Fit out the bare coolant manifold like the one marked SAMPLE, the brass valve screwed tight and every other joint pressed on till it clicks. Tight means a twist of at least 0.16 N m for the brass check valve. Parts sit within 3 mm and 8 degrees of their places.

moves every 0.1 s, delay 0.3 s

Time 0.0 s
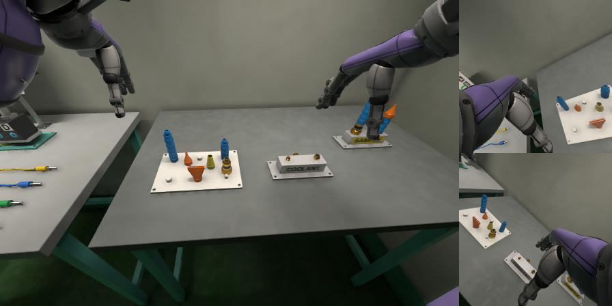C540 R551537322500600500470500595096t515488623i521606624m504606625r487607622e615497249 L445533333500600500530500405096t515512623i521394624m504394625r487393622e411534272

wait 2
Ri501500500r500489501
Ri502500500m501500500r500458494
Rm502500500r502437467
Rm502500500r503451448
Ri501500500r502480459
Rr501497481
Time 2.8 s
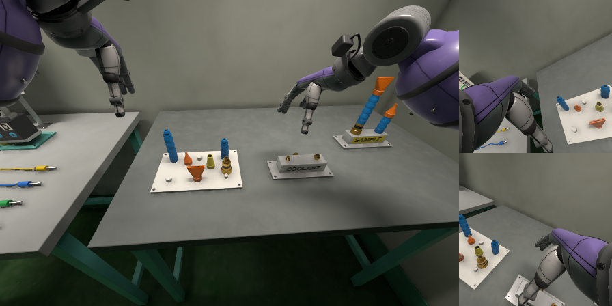C540 R531554354473596489478505597096t515488623i524605624m506606625r490540567e604540288 L445533333500600500530500405096t515512623i521394624m504394625r487393622e411534272

R446492509505495490500e454486531
R451490506506496489500e457483525
R460490503506497490500e462481519
R467489502506498492500e467484514
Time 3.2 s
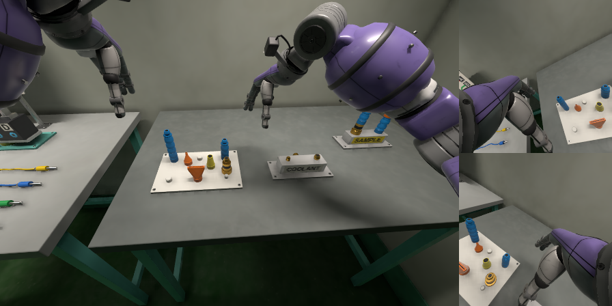C540 R511554359484598491472505596096t515488623i524605624m506606625r490540567e584537304 L445533334500600500530500405096t515512623i521394624m504394625r487393622e411534272

R475490501505498494500e476487509
R482493501504499495500e482489506
R490496500
R496498500501500499500
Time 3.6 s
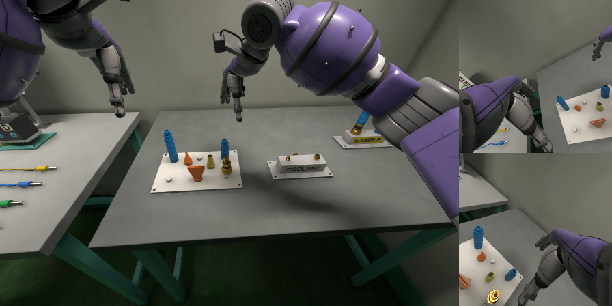C540 R497549360497600498469501595096t515488623i524605624m506606625r490540567e570530310 L445533334500600500530500405096t515512623i521394624m504394625r487393622e411534272

hold
hold
R500507500500498500500t500505501i500491501m500494500 L488500496e486495490
R500515500500496500500t500511501i500486501m500489500 L474500492e473489480
R500528500500495500500t500511501i500487500m500488500 L462500488e463485470
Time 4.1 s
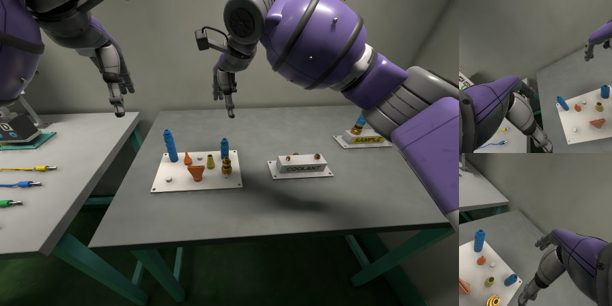C540 R494548360500600500469500595096t515488623i524605624m506606625r490540567e567528311 L445533333500600500530500405096t515512623i521394624m504394625r487393622e411534272

R500538500500495500500t500512500i500489500m500488500 L458500486e462484464
R500540499500496500500t500512500i500488500m500488500 L459500487e466484463
R500534500t500512500i500488500m500488500 L464499488e474486468
R500525500500499500500t500512500i500488500m500488500 L473501491e482494476
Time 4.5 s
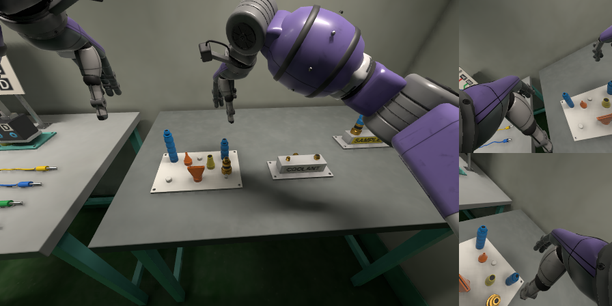C540 R495556360500600500464500593078t515499624i524590625m506594625r490540567e570534310 L434533330500600500530500405096t515512623i521394624m504394625r487393622e398529261

R500517500500499500500t500511500i500495500m500488500 L480500494
R500509500t500509500i500495500m500495500 L490500497
R500504500t500503500m500496500 L496499499
Rt500503500i500498500
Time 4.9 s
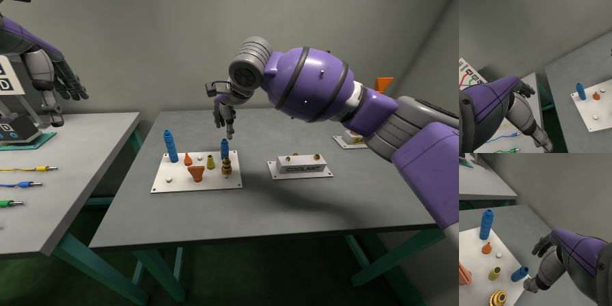C540 R494569360500600500460500592044t515516624i524575625m506577625r490540567e572539309 L420533325500600500530500405096t515512623i521394624m504394625r487393622e390525251

R500500500t500507499i500496499m500494499r500500499
Rt500501500i500501500m500499500
Rt500499500i500501500
R500501500
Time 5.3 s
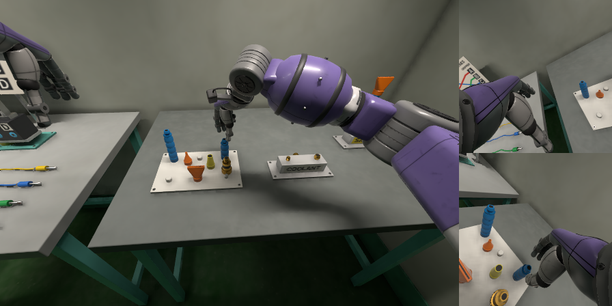C540 R494571360500600500460500592034t515522624i524571625m506572625r490540566e572540309 L419533325500600500530500405096t515512623i521394624m504394625r487393622e389525250

R500507500
R500514501
R500521501
R500525500
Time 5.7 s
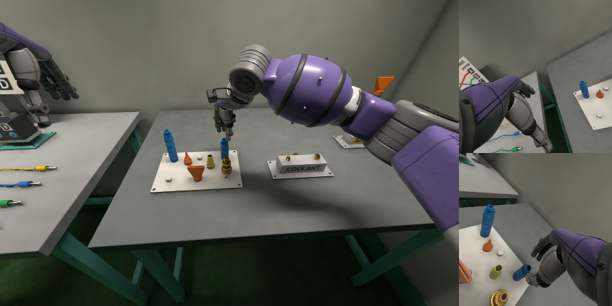C540 R494572360500600500460500592036t515521624i524572625m506572625r490540566e572540309 L419533325500600500530500405096t515512623i521394624m504394625r487393622e389525250

R500524500
R500521500
R500516500
R500512500
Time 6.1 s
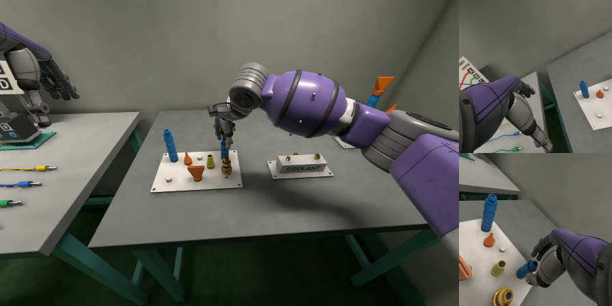C540 R494580360500600500460500592036t515521624i524572625m506572625r490540566e573544308 L419533325500600500530500405096t515512623i521394624m504394625r487393622e389525250

R500506500
hold
R500500500
hold
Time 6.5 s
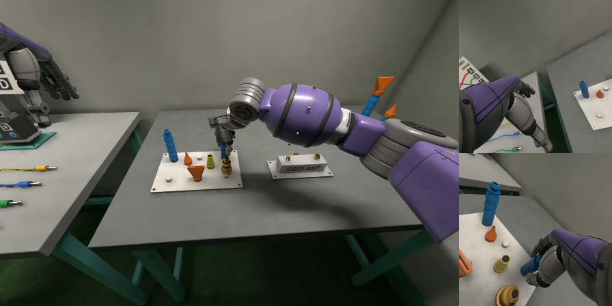C540 R494586360500600500460500592036t515521624i524572625m506572625r490540566e573547308 L419533325500600500530500405096t515512623i521394624m504394625r487393622e389525250

Rt500503500i500498500m500497500
Rt500505500i500496500m500495500
Ri500496500m500495500
Rt500504500i500496500m500495500
Rt500504500i500496500m500495500
Rt500504500i500496500m500495500
Rt500504500i500496500m500495500
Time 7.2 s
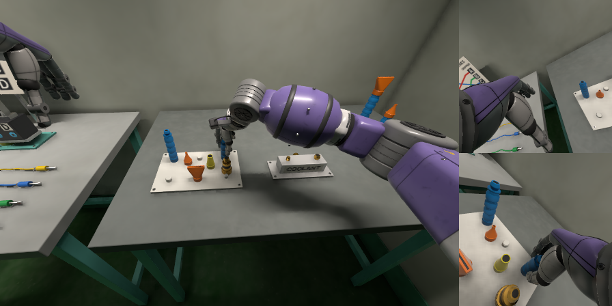C540 R494586360500600500460500592027t515526624i524568625m506567625r490540566e573547307 L419533325500600500530500405096t515512623i521394624m504394625r487393622e389525250

Rt499500500i499500500m500499500
Rt501509498i499497499m500496498r500500499
Rt502519494i499492498m500492496r500500497
Rt502525491i499489496m500489494
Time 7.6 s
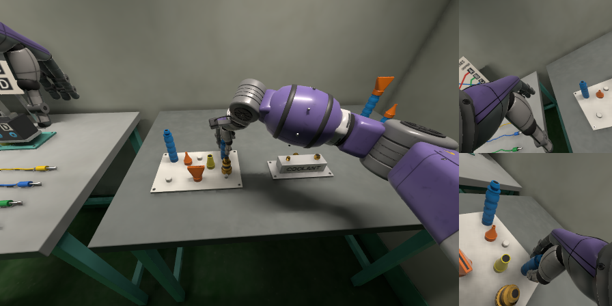C540 R494586360500600500460500592021t515528625i524565626m506563626r490540566e573547307 L419533325500600500530500405096t515512623i521394624m504394625r487393622e389525250

Rt502523492r500500497
Rt502523492i498487496m499488495r500500497
hold
Rr500501497
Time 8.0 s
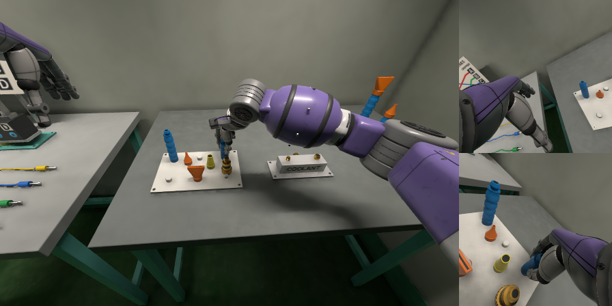C540 R494586360500600500460500592018t515530624i524564625m507562625r490540563e573547307 L419533325500600500530500405096t515512623i521394624m504394625r487393622e389525250

R500498500
R501488500500499500500r500501497
R504478499500496500500e506487500
R519477497500492500500
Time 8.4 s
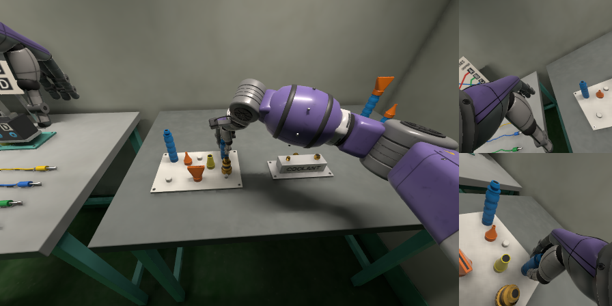C540 R494586360500600500460500592017t515530624i523564625m506561625r490541559e573547308 L419533325500600500530500405096t515512623i521394624m504394625r487393622e389525250

R536482494500489500500r500501499
R548488492500487500500
R553490491500485500500
R554492491499484500500
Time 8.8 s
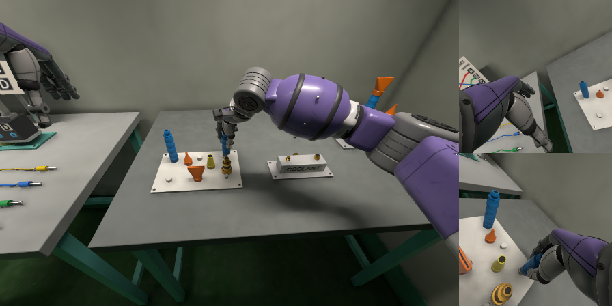C540 R502578359500600500452500587017t515530624i523564625m506561625r490542557e580543305 L419533325500600500530500405096t515512623i521394624m504394625r487393622e389526250

R555491491499484500500 L500500500
R555491491499485500500
R554491492500485500500
R555492492500485500500
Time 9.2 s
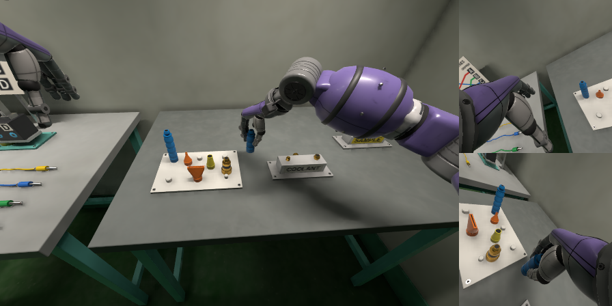C540 R520574356500600500436500577017t515530624i523564625m506561625r490542556e598540293 L419533325500600500530500405096t515512623i521394624m504394625r487393622e389526250

R554492492499485500500
R551493492499486500500
R546494493499487500500
R539498494500489500500
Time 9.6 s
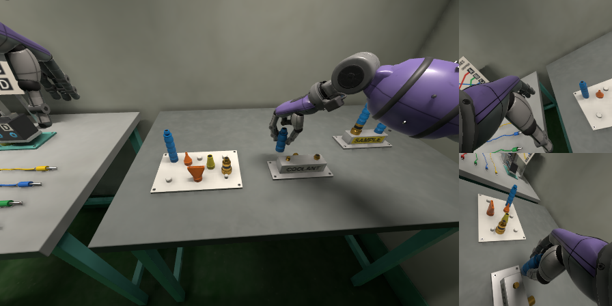C540 R545570352500600501420500560017t515530624i523564625m506561625r490542556e610536281 L419533325500600500530500405096t515512623i521394624m504394625r487393622e389526250

R531500495500491500500
R521504496500493499500
R513506498499495499500
R506505500t501523492m500490496r500501499
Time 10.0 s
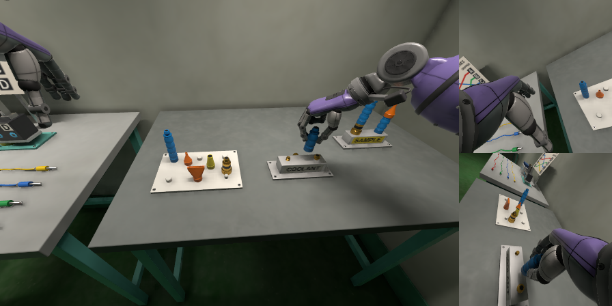C540 R562569349499600501411499546017t515530624i523564625m506561625r490542556e614534275 L419533325500600500530500405096t515512623i521394624m504394625r487393622e389526250

hold
hold
hold
R500503500499500501500t502526490i498486496m500488495
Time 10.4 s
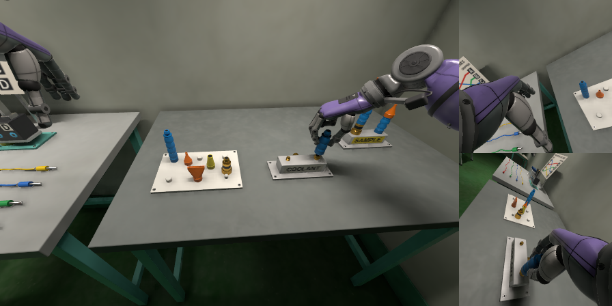C540 R565571349500600500409500542017t515530624i523564625m506561625r490543556e614534274 L419533325500600500530500405096t515512623i521394624m504394625r487393622e389526250

R500505501498500502500t502527489i498486495
R501507501497500502500m499487494
R501507501498500502500t502527490
R500507500
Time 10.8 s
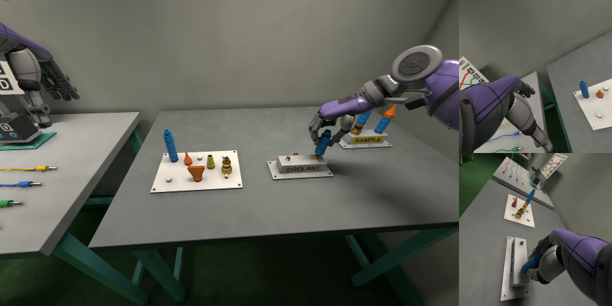C540 R565571349499600499409499542017t515530624i523564625m507562625r490543555e614534274 L419533325500600500530500405096t515512623i521394624m504394625r487393622e389526250

R500507500
R500507500
R500507500
R500508500
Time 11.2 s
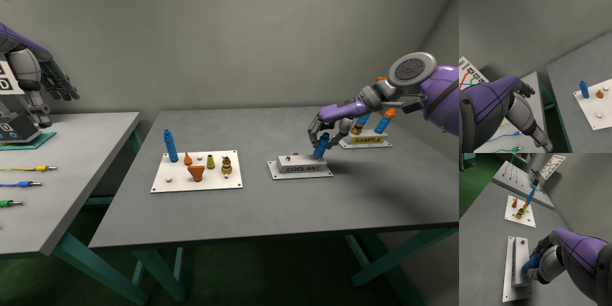C540 R565574349497600497409498542017t515531624i523564625m506562625r490543555e614535275 L419533325500600500530500405096t515512623i521394624m504394625r487393622e389525250

R500508500
R500509500
R500511500499500500500
R500513500
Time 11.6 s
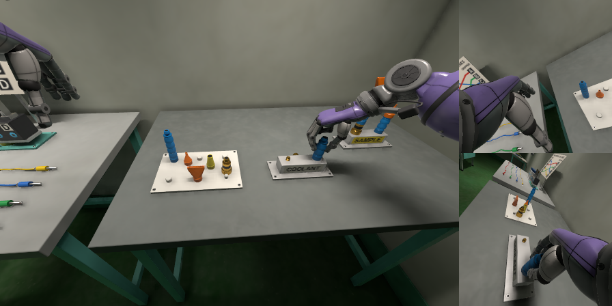C540 R565577349496600497409498542017t515530624i523564625m506561625r490543555e614535275 L419533325500600500530500405096t515512623i521394624m504394625r487393622e389526251

R500515500
R500516500
R500516500
hold
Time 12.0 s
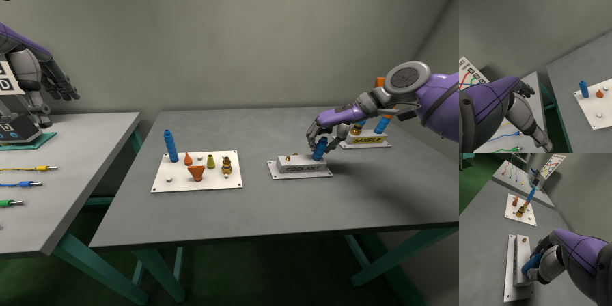C539 R565577350496600497409498542017t514530624i523563625m506561625r490543555e614535275 L419533325500600500530500405096t515512623i521394624m504394625r487393622e389526251

hold
R500510500
R500505500
R500501500
R500498500
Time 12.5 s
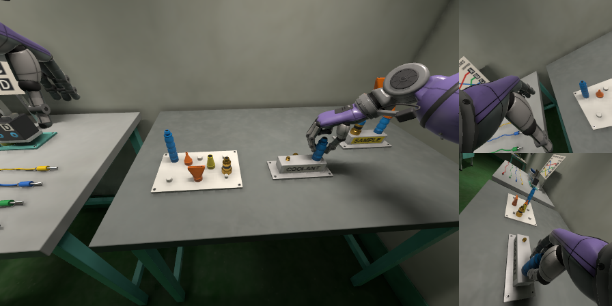C539 R565577350496600498409497542017t514530624i523563625m506561624r490543555e614535275 L419533325500600500530500405096t515512623i521394624m504394625r487393622e389526251

R500498500
hold
hold
Rt502514496i499493498m500493497
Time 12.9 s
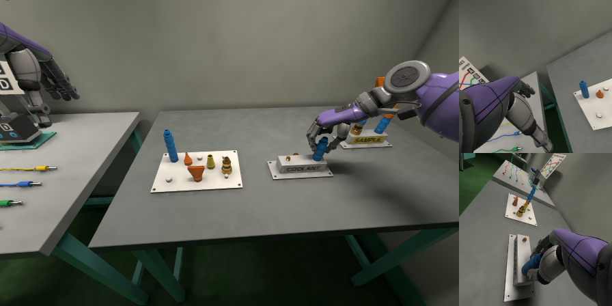C540 R565577349496600496409498542017t514530624i523564625m506561625r490543555e614535275 L419533325500600500530500405096t515512623i521394624m504394625r487393622e389525250

Rt500499500i500499500m500499500
Ri500501500m500501500
Rt500499500i500502500m500502500
Rt500499500i500502500m500502500
Rt500498500i500502500m500503500
Rt500493500i500508500m500509500r500498504
Ri500506500r500497506
Rt501496500r500498508
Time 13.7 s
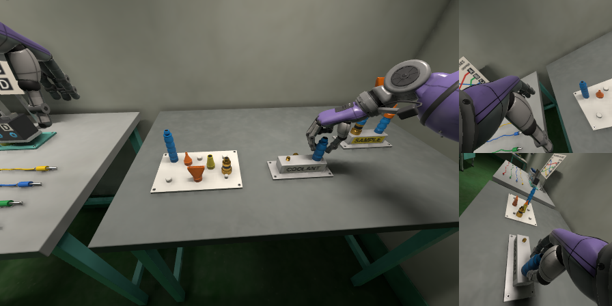C540 R565576349496600496409498542023t514527624i524566625m506564625r490543555e614535275 L419533325500600500530500405096t515512623i521394624m504394625r487393622e389525250

Rm501502500
Rr500500504
hold
hold
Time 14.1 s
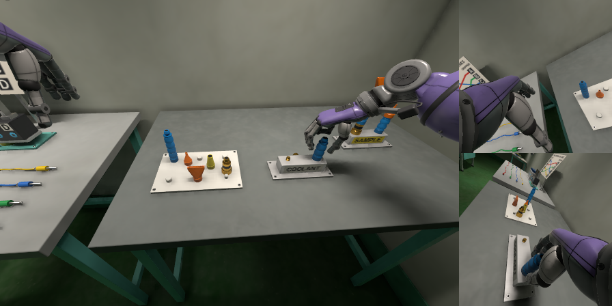C540 R565576349496600496409498542036t515521624i524573625m506572625r490540563e614535275 L419533325500600500530500405096t515512623i521394624m504394625r487393622e389526250

R500501500r500500501
hold
hold
hold
hold
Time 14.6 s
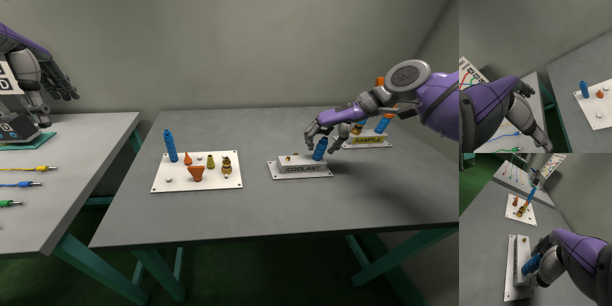C540 R565577349496600496409498542037t515521624i524573625m507573625r490540566e614535275 L419533325500600500530500405096t515512623i521394624m504394625r487393622e389526250

R500494500
R500483500500501500500e501493500
R498469500500503500500
R494460499500505499500
R483461498500508499500
R468468498501511499500
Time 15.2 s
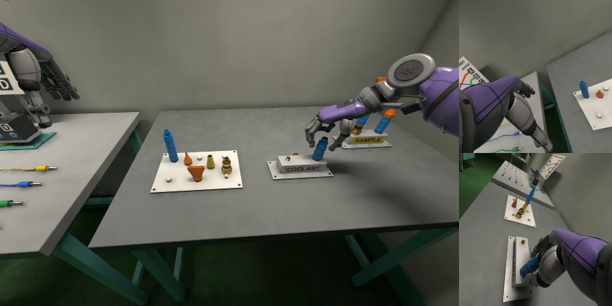C540 R565570349496600496410498544037t515521624i524573625m507573625r490540566e614533275 L419533325500600500530500405096t515512623i521394624m504394625r487393622e389526250

R456483497501513499500
R449499496501513499500
R447510496500513500500
R448514496500512500500
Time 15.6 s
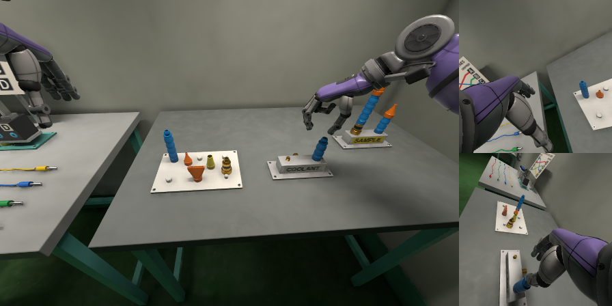C540 R551558348498600498419500558037t515521624i524573625m507573625r490540566e612532278 L419533325500600500530500405096t515512623i521394624m504394625r487393622e389526250

R448514496501512500500
R448515496501512500500e479506524
R447515496501512500500e474506527
R449514496501512499500e470507528
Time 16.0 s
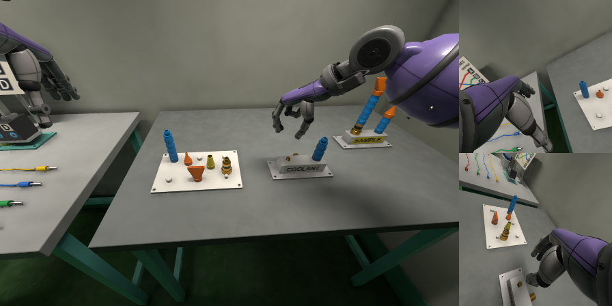C540 R532562347499600498428500570037t515521624i524573625m507573625r490540566e606535286 L419533325500600500530500405096t515512623i521394624m504394625r487393622e389526250

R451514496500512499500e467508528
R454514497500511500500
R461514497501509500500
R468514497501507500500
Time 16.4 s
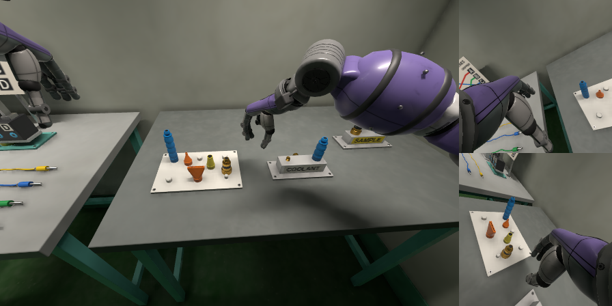C540 R511568345500600499441500581037t515521624i524573625m507573625r490540566e594538298 L419533325500600500530500405096t515512623i521394624m504394625r487393622e389526250

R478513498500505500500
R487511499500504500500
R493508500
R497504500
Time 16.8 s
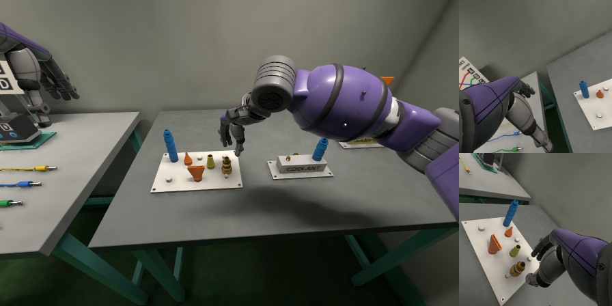C540 R497574344500600500451500587037t515521624i524573625m507573625r490540566e582541304 L419533325500600500530500405096t515512623i521394624m504394625r487393622e389525250

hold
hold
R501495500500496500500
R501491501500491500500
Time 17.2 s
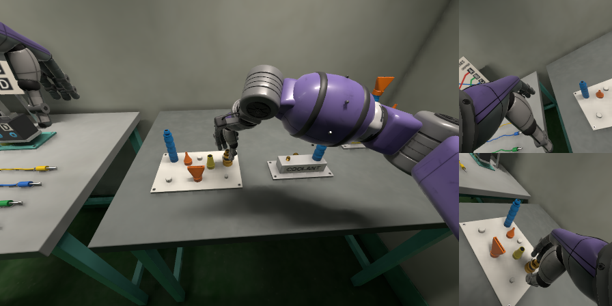C540 R496576344500600500452500588037t515521624i524573625m507573625r490540566e580542305 L419533325500600500530500405096t515512623i521394624m504394625r487393622e389525250

R501491505500487500500
R501495508500484500500
R501498510500482500500
R501499510500480500500
